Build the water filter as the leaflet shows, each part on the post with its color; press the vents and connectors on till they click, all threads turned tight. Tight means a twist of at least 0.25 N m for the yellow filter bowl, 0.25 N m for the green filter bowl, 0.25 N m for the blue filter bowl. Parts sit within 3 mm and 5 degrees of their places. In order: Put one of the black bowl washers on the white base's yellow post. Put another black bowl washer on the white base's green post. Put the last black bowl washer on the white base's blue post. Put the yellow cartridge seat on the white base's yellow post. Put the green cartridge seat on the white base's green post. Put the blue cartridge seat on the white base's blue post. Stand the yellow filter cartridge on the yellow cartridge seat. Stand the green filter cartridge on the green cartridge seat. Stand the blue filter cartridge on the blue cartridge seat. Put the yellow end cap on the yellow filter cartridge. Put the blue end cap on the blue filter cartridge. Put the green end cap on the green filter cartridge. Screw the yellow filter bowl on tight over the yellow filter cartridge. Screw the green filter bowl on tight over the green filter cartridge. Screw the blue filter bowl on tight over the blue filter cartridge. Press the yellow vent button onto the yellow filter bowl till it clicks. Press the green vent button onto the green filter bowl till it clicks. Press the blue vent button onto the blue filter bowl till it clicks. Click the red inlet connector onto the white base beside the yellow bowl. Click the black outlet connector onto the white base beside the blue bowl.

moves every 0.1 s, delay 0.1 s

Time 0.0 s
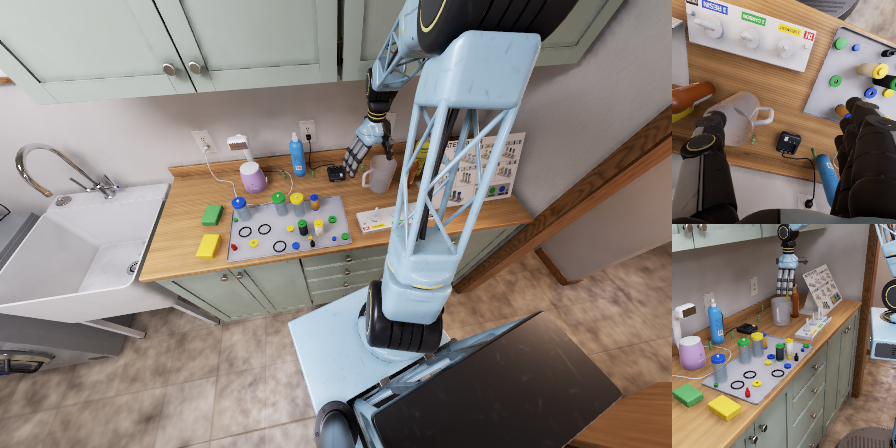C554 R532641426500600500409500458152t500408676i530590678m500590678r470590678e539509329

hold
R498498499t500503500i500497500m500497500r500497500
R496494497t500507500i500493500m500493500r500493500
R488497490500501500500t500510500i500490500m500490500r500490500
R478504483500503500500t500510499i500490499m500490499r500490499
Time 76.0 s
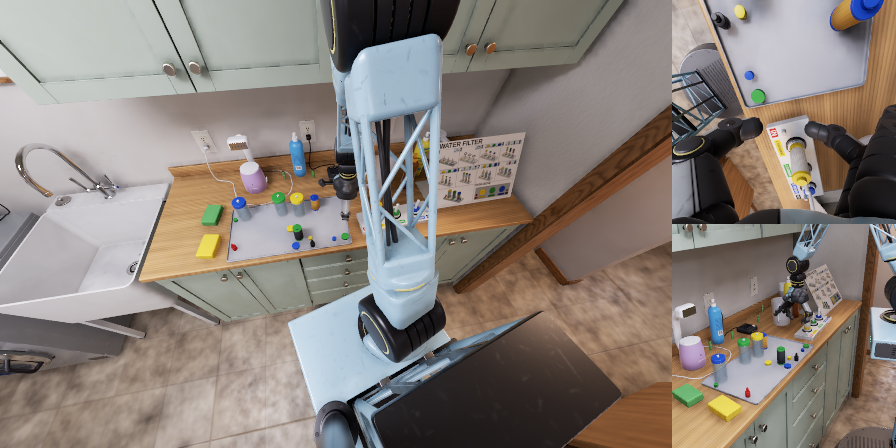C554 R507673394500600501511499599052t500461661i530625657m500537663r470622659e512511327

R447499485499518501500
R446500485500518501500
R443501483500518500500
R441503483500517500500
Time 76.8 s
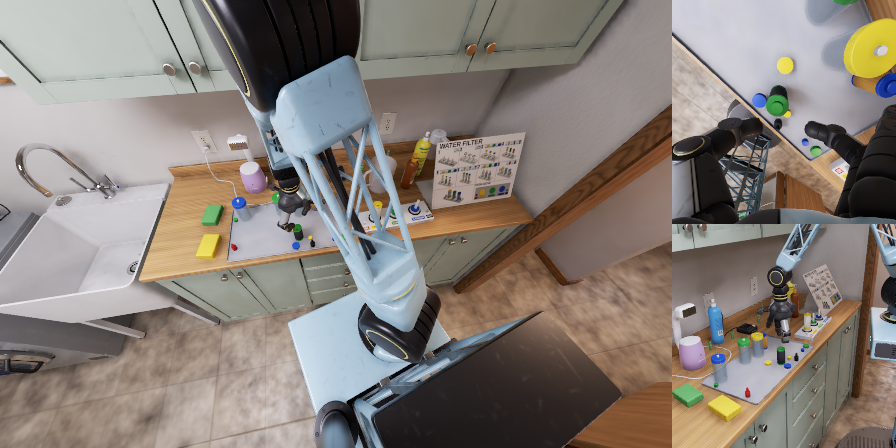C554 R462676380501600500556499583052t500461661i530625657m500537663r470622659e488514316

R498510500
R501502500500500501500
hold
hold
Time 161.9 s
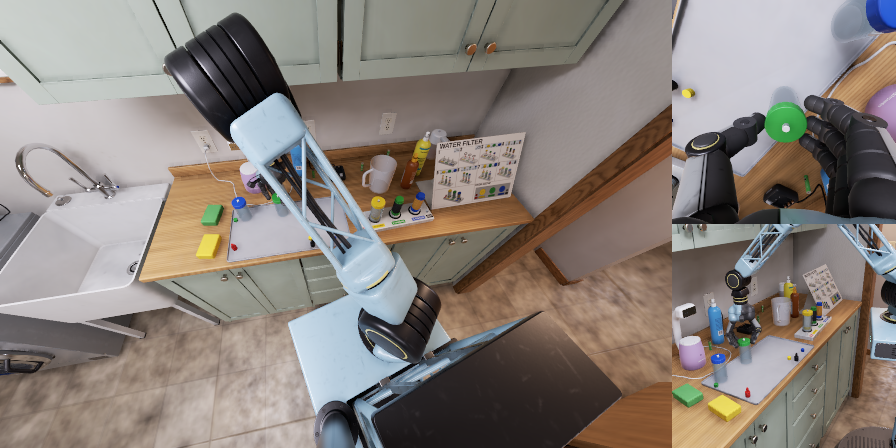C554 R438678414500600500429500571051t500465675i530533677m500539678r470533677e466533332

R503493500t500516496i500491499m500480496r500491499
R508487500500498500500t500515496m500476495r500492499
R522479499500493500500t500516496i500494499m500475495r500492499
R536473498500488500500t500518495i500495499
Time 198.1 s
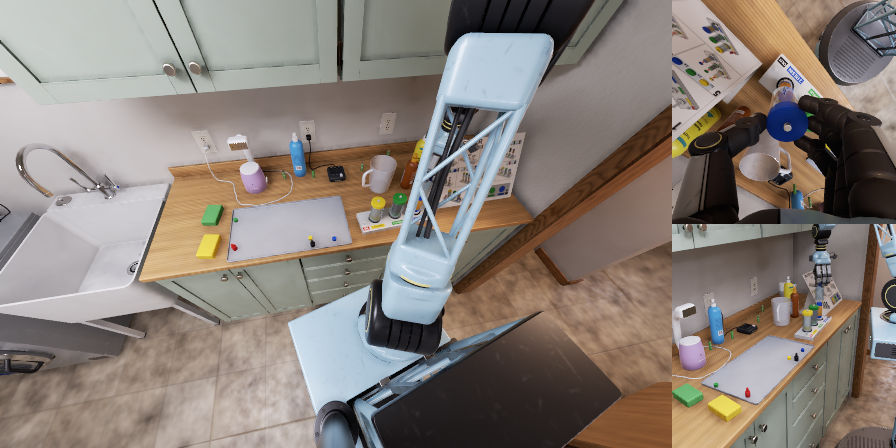C554 R590643415500600500442500419050t500467675i530527676m500540679r470526677e546510330

R500513500
R500519501499500501500e509506510
R500527500499500501500e512508514
R501533500e511510517
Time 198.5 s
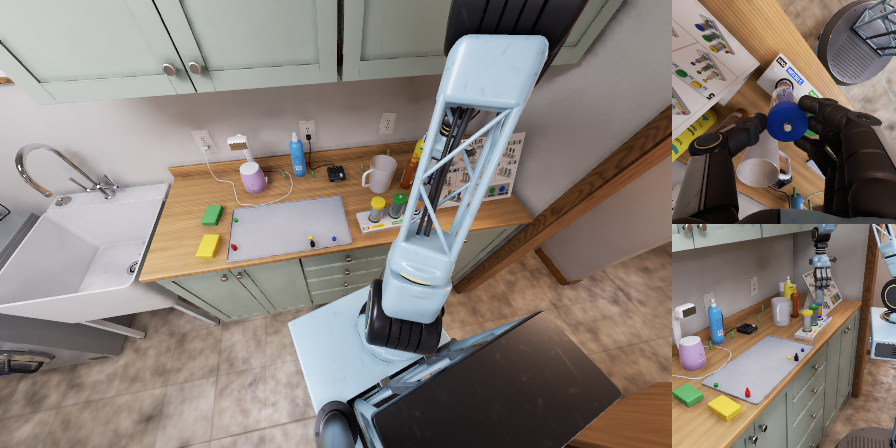C554 R590649416499600498442498419050t500467675i530527676m500540679r470526677e548512334

R500536500e511511518
R499535499e514511516
R499527499e516509510
R500519500e516506505
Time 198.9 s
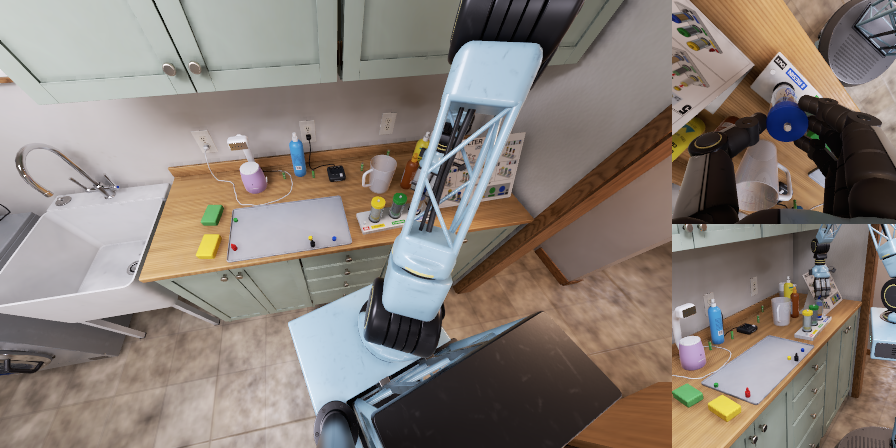C554 R590664415498600497442497419050t500467675i530527676m500540679r470526677e553517342

R500512499e512504503
R500507500e508503501
R499503500e505501500
R499502500500502500500e503501500
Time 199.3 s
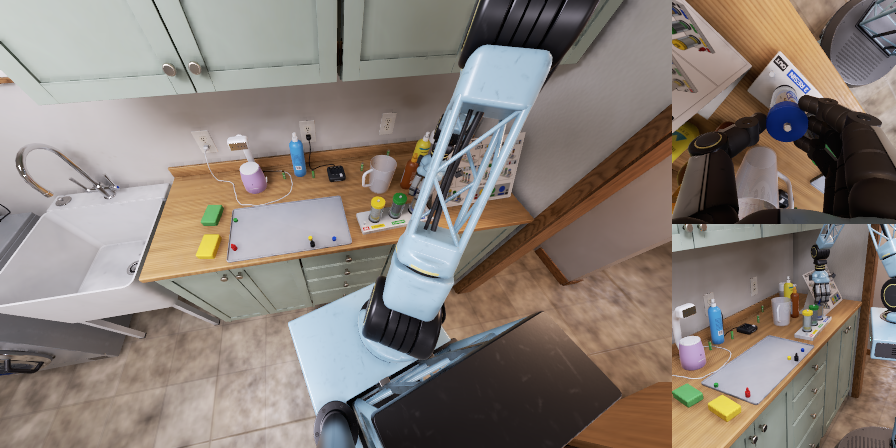C554 R590670416498600498442497419050t500466675i530527676m500540679r470526676e558519343

R499503499500514500500e504501499
R500502498500528500500
R500502498500539500500
R500502498500546500500
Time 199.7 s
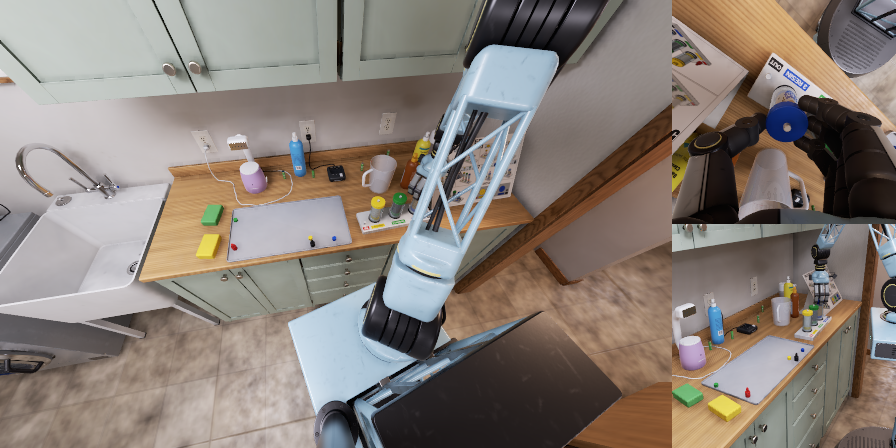C554 R591670415498600498426497433050t500466675i530527676m500539679r470526676e559519343

R500502497500549500500
R499502497500549500500
R499502497500549500500
R498502496500549500500
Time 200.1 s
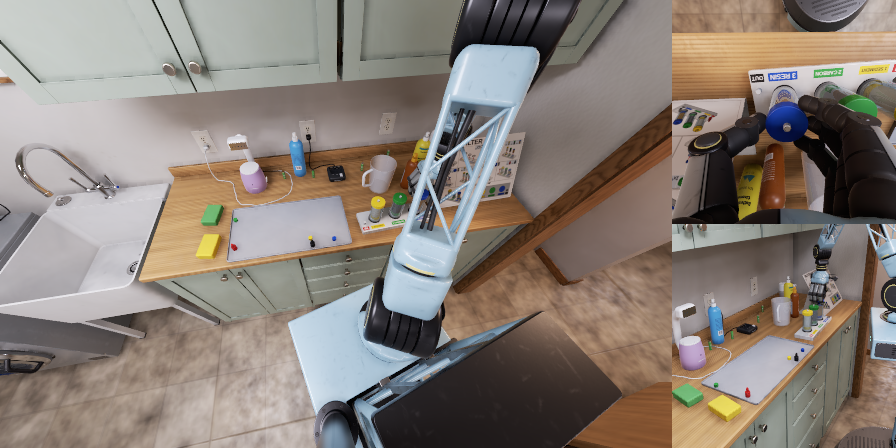C554 R591670415497600500400497497050t500466675i530527676m500539678r470526676e554518344

R498502496500549500500
R497502497500548500500
R497502497500547500500e478502508
R496502497500547500500
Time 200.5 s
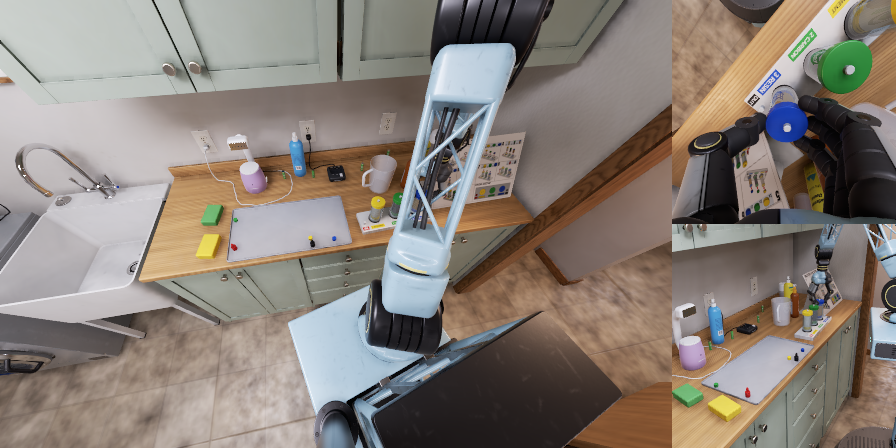C554 R591670414498600503424497565050t500466675i530527676m500539678r470526676e547518346

R496502497499547500500
R496502498499547500500
R496501498500547500500
R496501499500547500500
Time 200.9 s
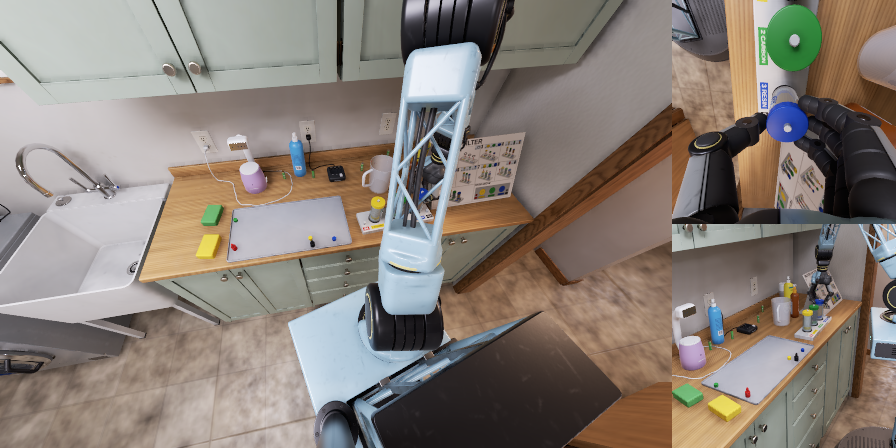C554 R590670414499600503485497599050t500467675i530527676m500540678r470526676e537520349

R496501499500547500500
R496501500500547500500i500498500e472510512
R496501500500547500500
R496501501500546500500
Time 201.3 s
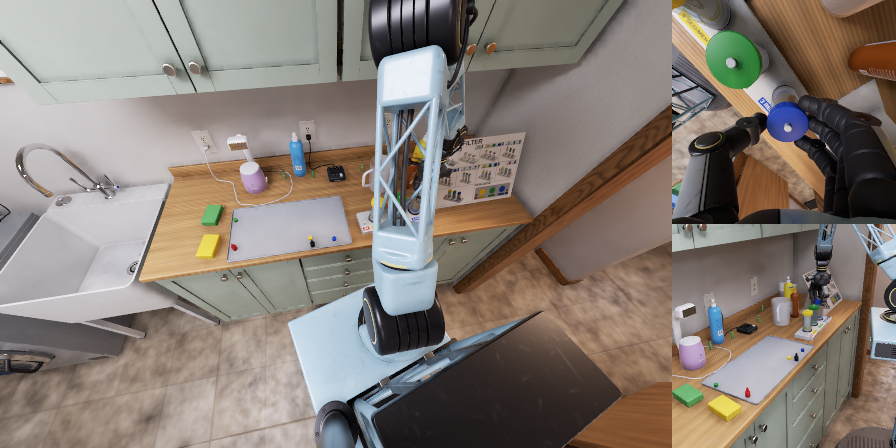C554 R589670414501600503553497585050t500467675i530527676m500540679r470526676e527522353

R497501501500546500500
R497501501500547500500
R498501502500547500500t500510498
R498501502500547500500e472520517
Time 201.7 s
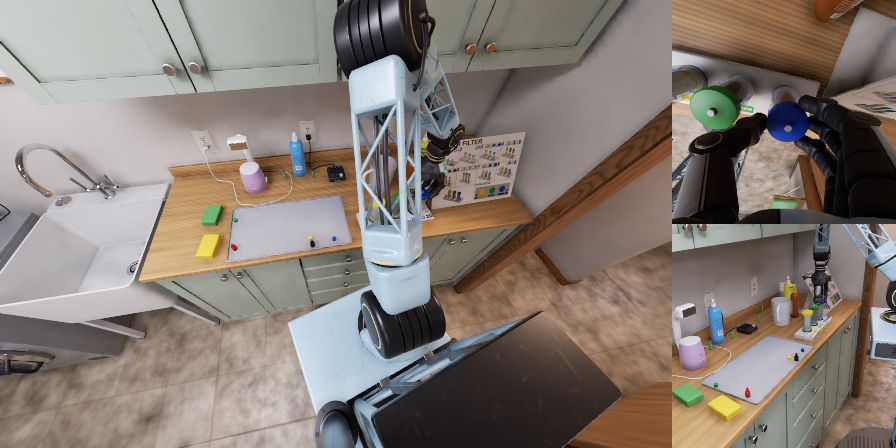C554 R588670414503600501595497531050t500467675i530527677m500541679r470527676e516528358

R499501502500547500500
R499501502500547500500
R500500501500547500500
R500500501500547500500e478525516
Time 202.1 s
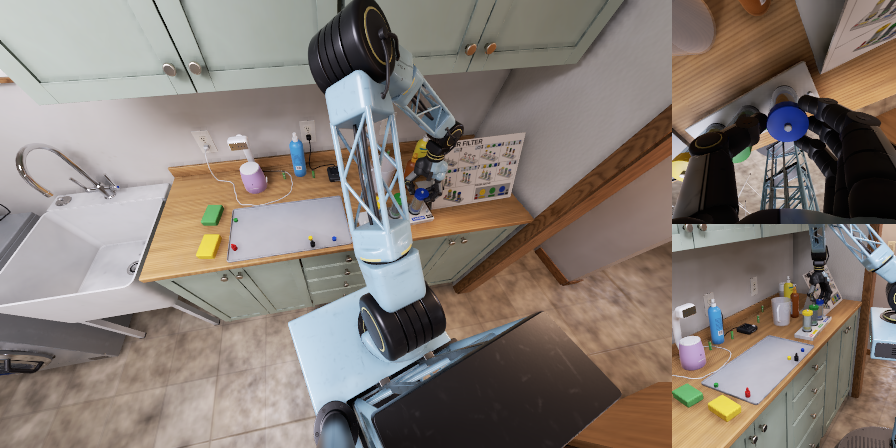C554 R589671415503600499592497461050t500467675i530527677m500540679r470526676e506536364

R500501501500547500500t500510498i500499500r500499500
R501500501500547500500
R501500500500544500500t500509498m500482496
R500501500500538499500r500501500e486521511
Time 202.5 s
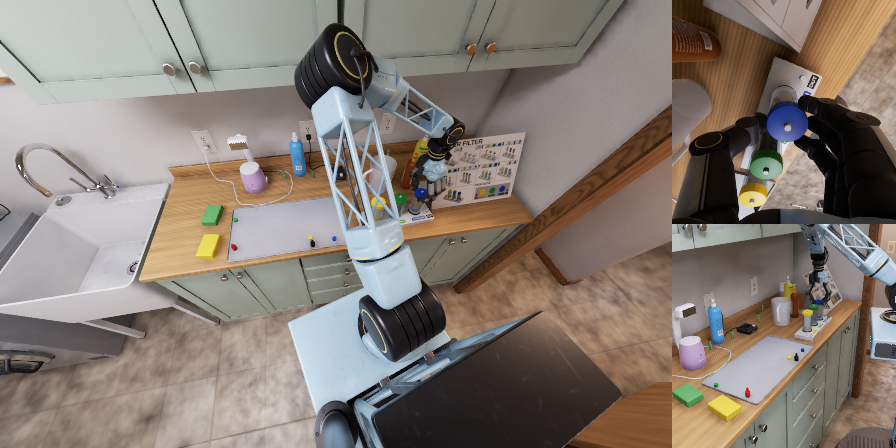C554 R589671416501600498545497411050t500466676i530526677m500540679r470526677e498546371

R500500500500527500500t500509498i500501500m500484496
R500500500500513500500
Rr500499500
Rm500483496
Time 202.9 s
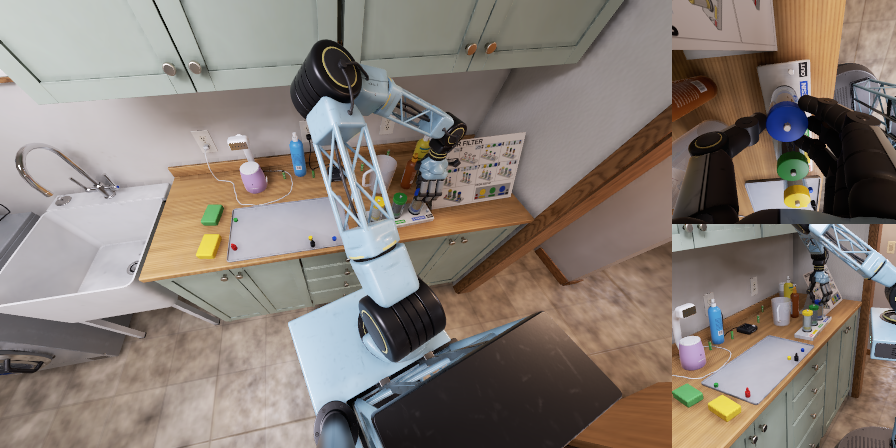C554 R590671416500600497506497400050t500466676i530527677m500540678r470527677e494552374

Rt500510498i500499500
Rt500505499m500491499
Rt500499500i500499500m500500501r500501500
R500499500i500501500m500501500
R501498501i500502500r500502500
R500498501500492500500t500499500m500501499r500502500
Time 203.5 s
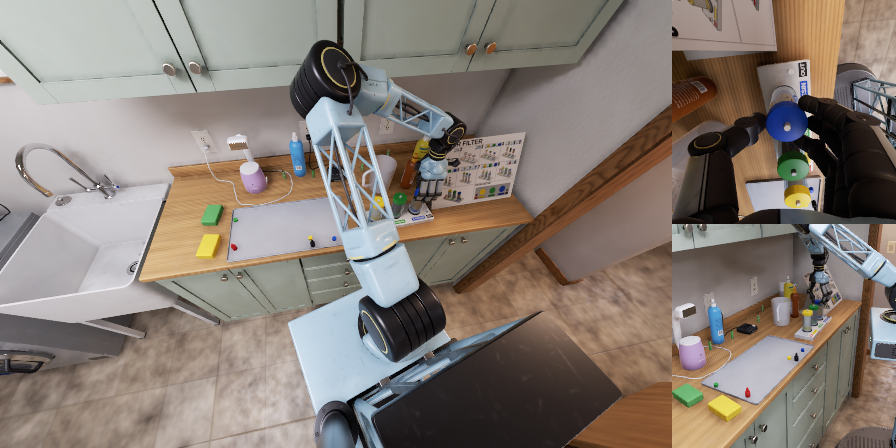C554 R590670416500600497506497400053t500464676i530527677m500541679r470527677e494552374

R499499500500479501500i500502500r500502500e506491495
R499497499500467501500t500495500i500505500m500504500r500506500
R499495500500459501500t500492500i500512501m500508500r500512501
R498494499500455501500t500489500i500515501m500510500r500515501
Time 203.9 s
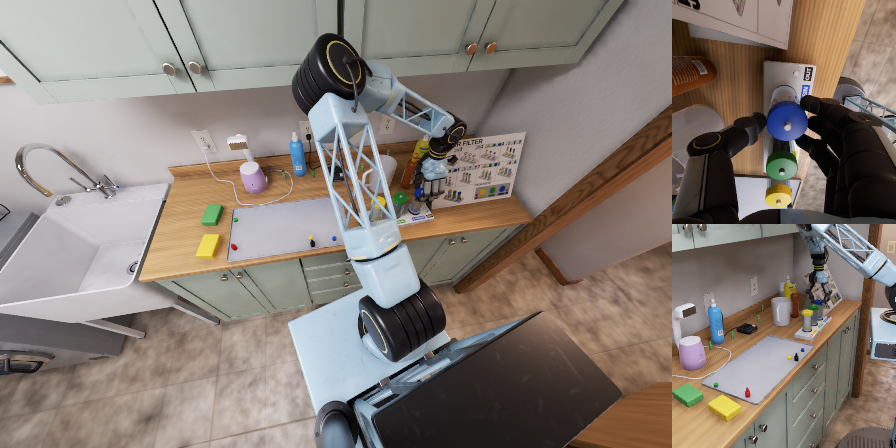C554 R589670416500600497534498406057t500463676i530530677m500543678r470530677e497548372

R498496498500454502500t500491500i500512501m500507500r500512501e518477486
R499498498500454502500i500507500m500502499e518480488
R499499499500454501500m500499499r500504500
R499499498500454501500m500497500r500502500
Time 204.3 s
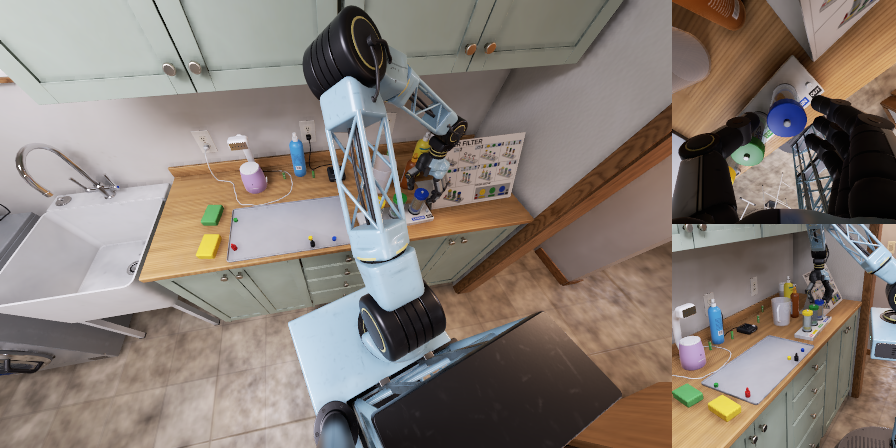C554 R589668415500600498586499450075t500453676i530544678m500552678r470544678e505538365

R499499498500453501500i500501500
R500499498500453501500m500497500
R500500498500452501500m500497500e522486487
R500500498500452501500m500497500
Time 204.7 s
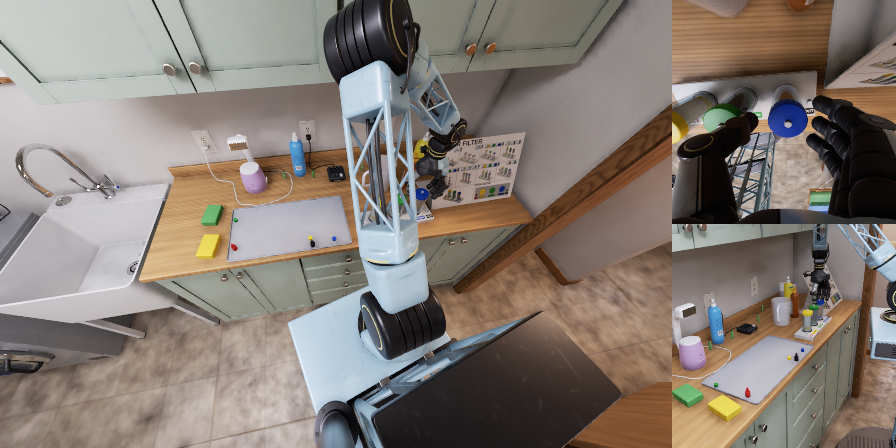C554 R588668415500600498598500519073t500452676i530546678m500549678r470546678e515529359

R500500498500452501500
R502499498500452501500
R502499498500452501500
R501500499499453501500e520492492
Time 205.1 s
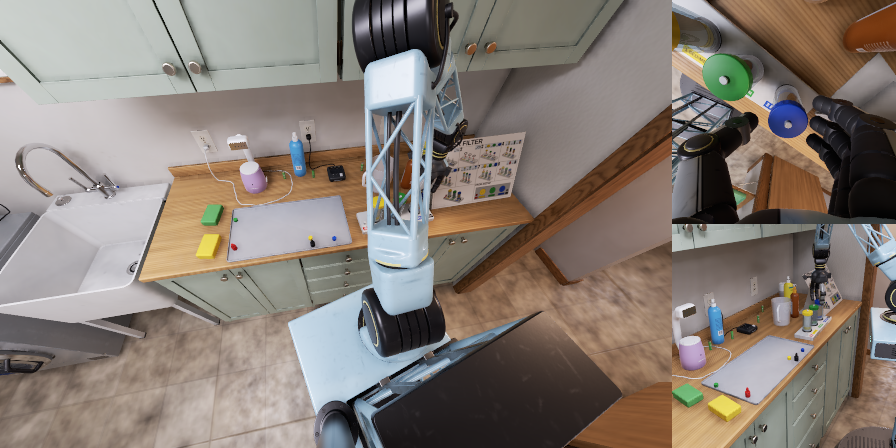C554 R589668414500600499559501580071t500452676i530546678m500546678r470546678e525523354

R502500499500454501500
R502500500500454501500
R502500499500454501500e517495492
R502500500500454501500
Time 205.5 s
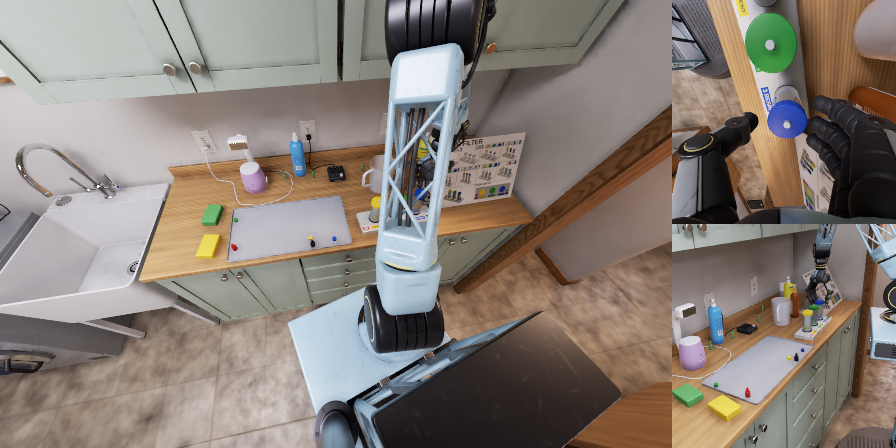C554 R590668413500600499492501600071t500452676i530546678m500546678r470546678e535520350

R501500501500454501500
R502500501500454501500
R501500501500454501500
R500500501500454500500
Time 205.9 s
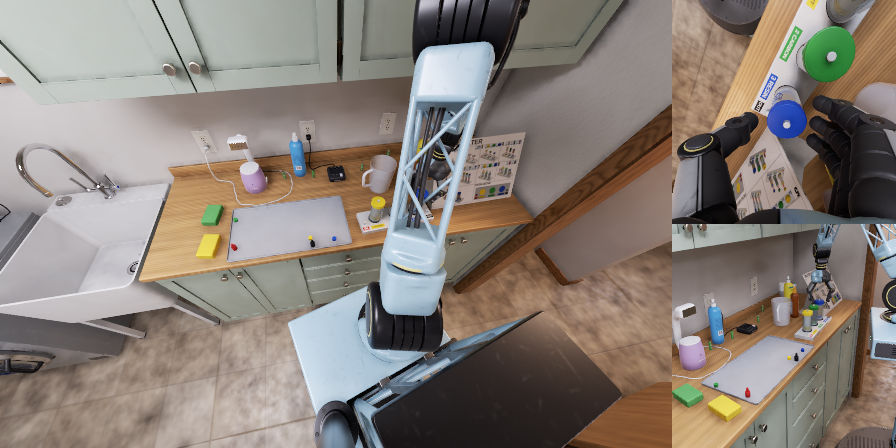C554 R590668414500600499429501570071t500452676i530546678m500546678r470546678e543518347

R501500501501455500500
R501500502500455501500e514499495
R501501502500454501500
R499503502500454500500
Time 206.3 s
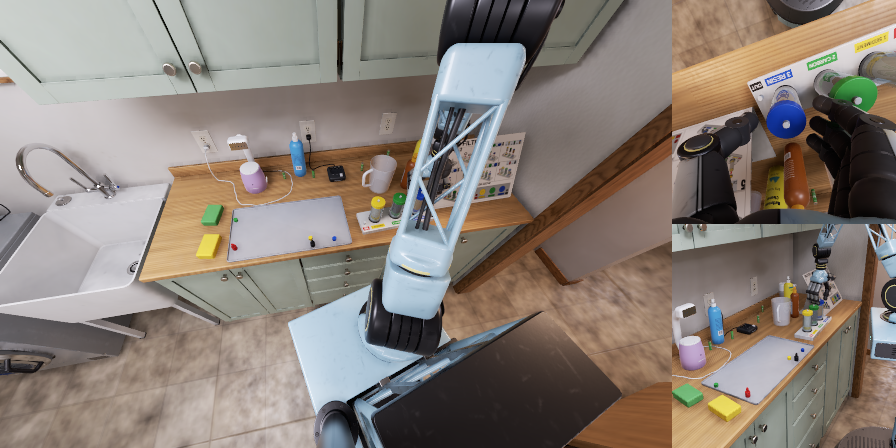C554 R591668414500600499400500508071t500452676i530546678m500546678r470546678e550518344

R500504501501454500500
R499505502500455501500
R499504502500460501500
R499503501501467500500
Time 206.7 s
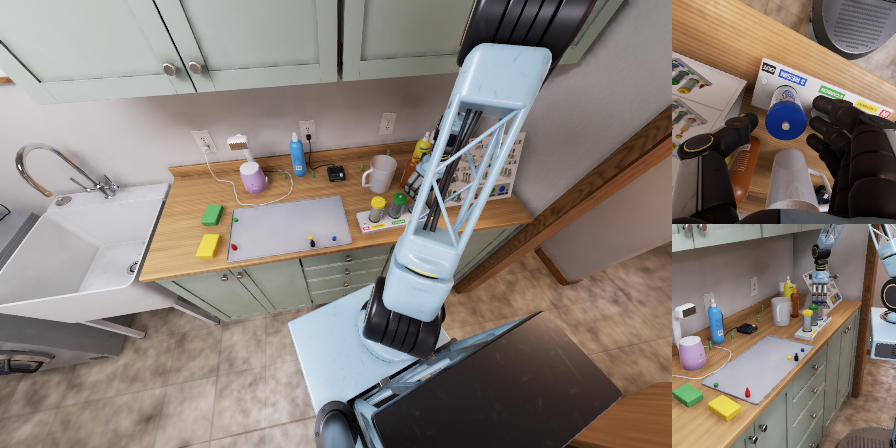C554 R591670415500600500419500441071t500452676i530546678m500546678r470546678e557518342

R499501500501481500500e503500499
R499500500500494500500
hold
hold
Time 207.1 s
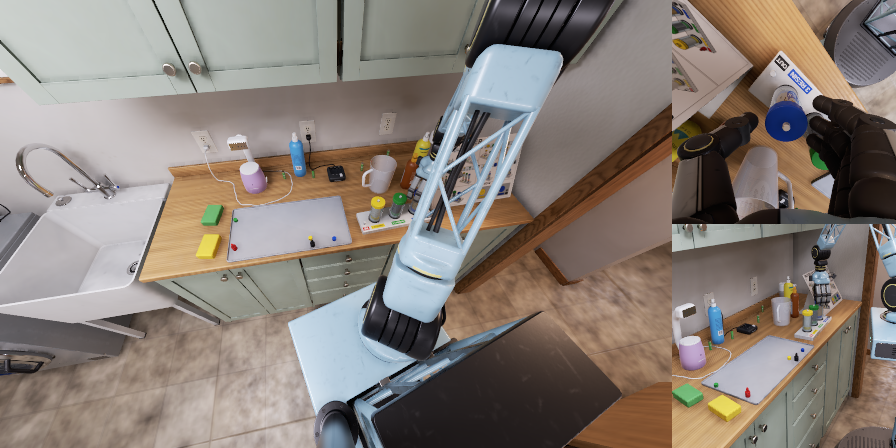C554 R590670415500600500442500419071t500452676i530546678m500546678r470546678e560518342

Rt500502500i500498500m500498500r500498500
Rt500505500i500495500m500495500r500495500
Rt500509500i500491500m500491500r500492500
Rt500511500i500489500m500489500r500489500
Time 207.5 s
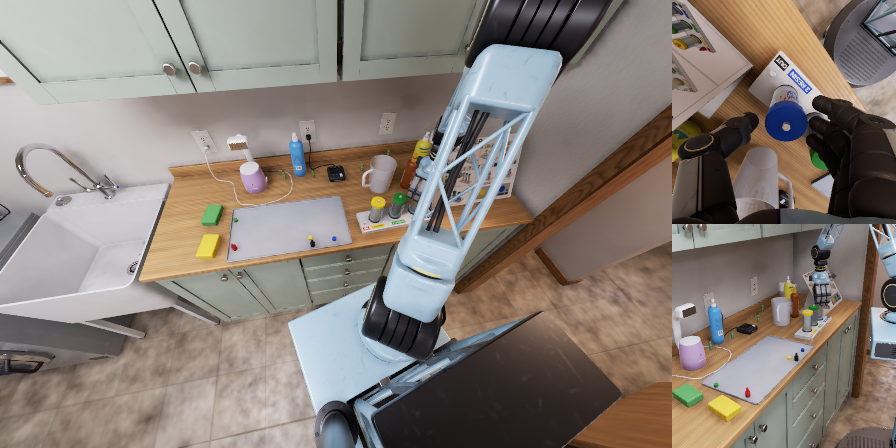C554 R590671415500600500441500419068t500454676i530544678m500545678r470544678e560518342

Rt500512500i500488500m500488500r500488500
Rt500501500i500501500m500499500r500501500
Rt500505498i500501499m500497498r500501499
Rt500513495i500498498m500492497r500498498
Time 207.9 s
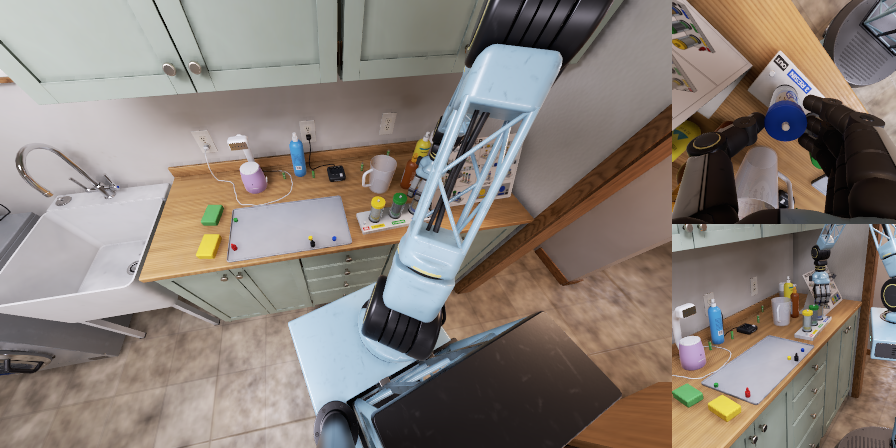C554 R590670415500600500441500419054t500462676i530535678m500539679r470535678e560518342

R501500500500502500500t500518494i500492498m500488497r500492498
R501499500500514500500t500516495e504500498
R501499499500528500500t500519495i500491499m500482497r500491499
R501499497501539500500m500481497
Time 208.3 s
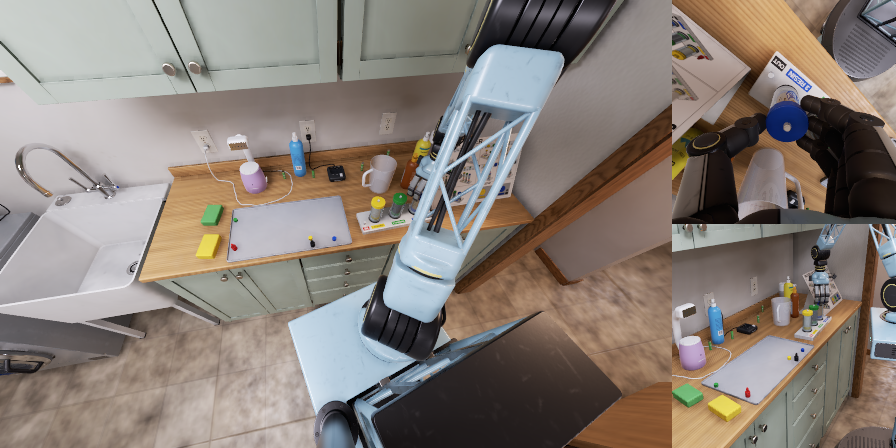C554 R591671415500600500430499429050t500467674i530529676m500540678r470529676e560518342

R500499497500545499500t500519495i500494499m500479496
R500499497500548499500r500497500
R500499496500549500500r500498500
R499499496500549500500t500518495i500496499m500480497r500499500
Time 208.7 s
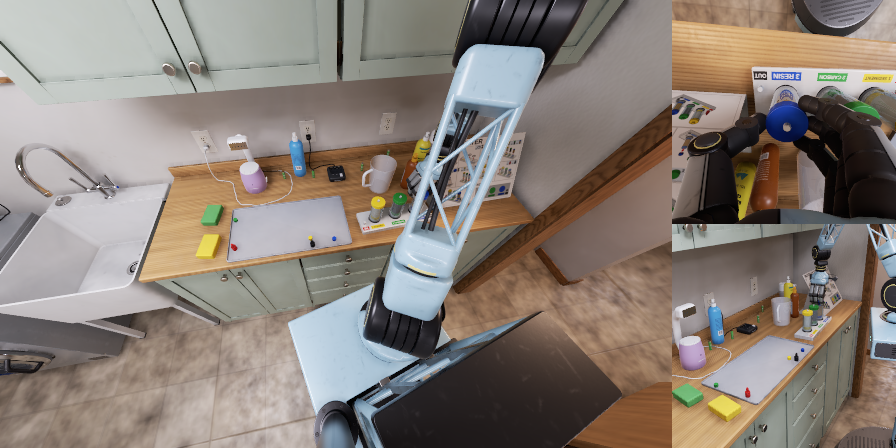C554 R591671415500600500401500488050t500467675i530527676m500539678r470525676e555518343

R499499496500549499500m500481497
R498499496500549499500t500516496i500497500
R497499496500549499500
R497499497499549500500t500515496m500482497r500500499
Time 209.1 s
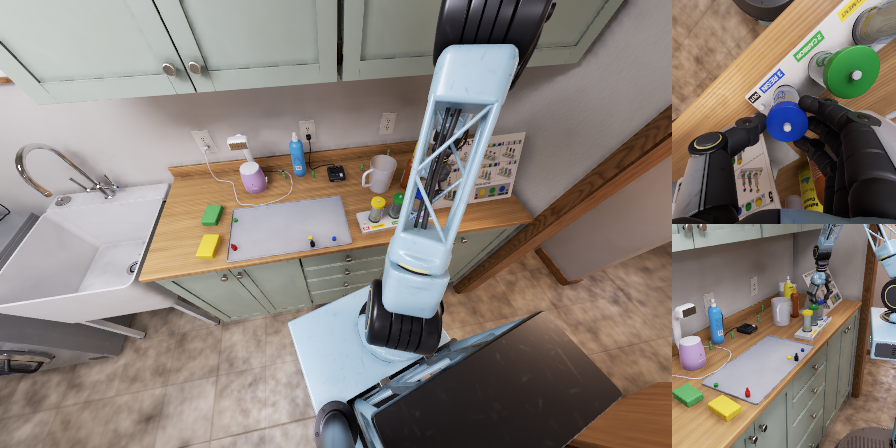C554 R591671414500600501419499559050t500467675i530527677m500540679r470525676e549519346

R497500497499548500500t500514496i500498499r500501500
R496500498499548499500t500513496e477504509
R496499498500549499500e475505509
R496499499500549500500m500483496e476505509
